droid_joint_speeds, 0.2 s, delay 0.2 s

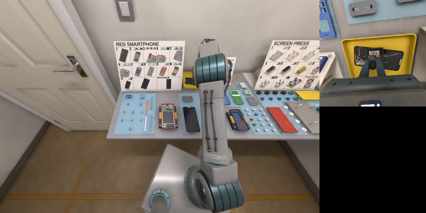R joints -36 47 -32 67 19 70 -19, 662 191 39, 4 -8 -100, -43 90 -9, 19. Torso joints 405. Base. Head 26 55. Camera -11 182 552, 52 25 -82, 44 -90 0

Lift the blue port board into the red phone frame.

[-0.05, -0.13, -0.02, 0.08, -0.05, 0.04, 0.01, 1.00, 0.000, 0.000, 0.000, 0.00, 0.00, 0.00]
